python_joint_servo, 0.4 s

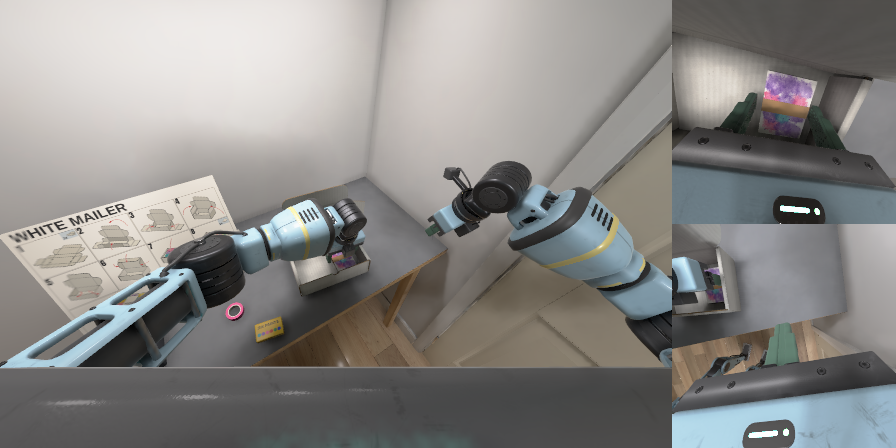R joints 61 49 -46 110 62 -86 16, 504 -247 184, 33 20 -92, 50 -86 0, 0. L joints 77 -2 -84 55 54 -79 82, 539 -16 26, 16 7 -98, 39 -92 0, 72. Torso joints 495. Base. Head 0 47. Camera 123 0 619, 68 0 -73, 0 -100 0
right.servo_j([1.072, 0.848, -0.806, 1.913, 1.076, -1.496, 0.284])
right.gripper.move(0.000)
left.servo_j([1.338, -0.035, -1.460, 0.961, 0.944, -1.383, 1.437])
left.gripper.move(0.072)
torso.move(0.495)
base.move(0.000, 0.000, 0.000)
head.move(-0.001, 0.821)

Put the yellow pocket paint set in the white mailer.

right.servo_j([1.076, 0.848, -0.805, 1.917, 1.076, -1.499, 0.287])
left.servo_j([1.443, 0.097, -1.434, 1.278, 1.020, -1.552, 1.559])
left.gripper.move(0.096)
torso.move(0.494)
